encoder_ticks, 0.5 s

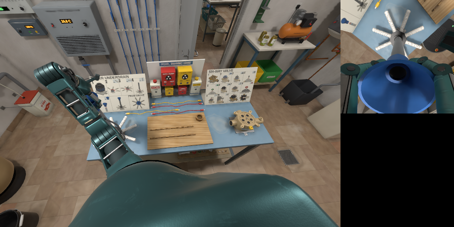R joints -19 53 88 -17 -103 -162, 610 155 1236, 1 2 -100, -99 13 -1, 46, tips 0 -30 151, 28 16 152, -27 16 151. Torso joints 827. Base. Head -26 55. Camera 95 -31 1711, 52 -25 -82, -44 -90 0
1830,2652,3051,1860,874,202,46,0,-30,151,28,16,152,-27,16,151,827,0,0,2048,1754,2674

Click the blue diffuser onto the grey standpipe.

1831,2636,3048,1862,892,207,31,0,-4,140,-16,-3,123,17,-1,123,827,0,0,2048,1754,2674
